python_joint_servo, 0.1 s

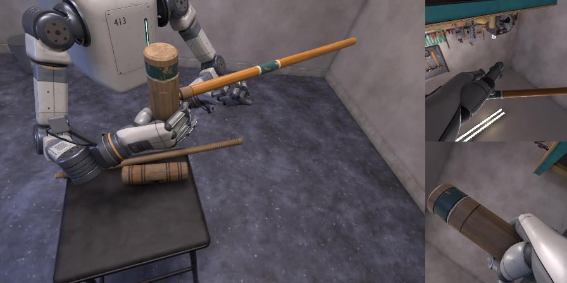R joints 9 24 9 110 120 -62 28, 397 -103 966, -27 92 27, 96 24 16, 3, tips 16 37 121, 21 63 123, 4 47 123, -13 55 121, -28 85 110. L joints 23 32 -71 117 -97 -84 -39, 398 133 929, 28 53 80, -89 45 1, 0, tips 64 -95 80, 23 -80 105, 4 -84 111, -13 -78 106, -32 -69 91. Torso joints 403. Camera 671 -355 1245, -38 56 -73, 75 66 12
right.servo_j([0.161, 0.415, 0.154, 1.923, 2.102, -1.077, 0.490])
right.gripper.move(0.003)
right.move_thumb(0.016, 0.037, 0.121)
right.move_index(0.021, 0.063, 0.123)
right.move_middle(0.004, 0.047, 0.123)
right.move_ring(-0.013, 0.055, 0.121)
right.move_little(-0.028, 0.085, 0.110)
left.servo_j([0.408, 0.561, -1.247, 2.040, -1.692, -1.467, -0.673])
left.gripper.move(0.000)
left.move_thumb(0.064, -0.095, 0.080)
left.move_index(0.023, -0.080, 0.105)
left.move_middle(0.004, -0.084, 0.111)
left.move_ring(-0.013, -0.078, 0.106)
left.move_little(-0.032, -0.069, 0.091)
torso.move(0.403)

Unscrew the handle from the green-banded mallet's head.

right.servo_j([0.161, 0.408, 0.155, 1.922, 2.107, -1.077, 0.482])
right.gripper.move(0.000)
right.move_thumb(0.017, 0.052, 0.116)
right.move_index(0.021, 0.059, 0.123)
right.move_middle(0.004, 0.046, 0.123)
right.move_little(-0.027, 0.085, 0.109)
left.servo_j([0.411, 0.609, -1.247, 2.071, -1.657, -1.436, -0.500])
left.move_index(0.023, -0.081, 0.105)
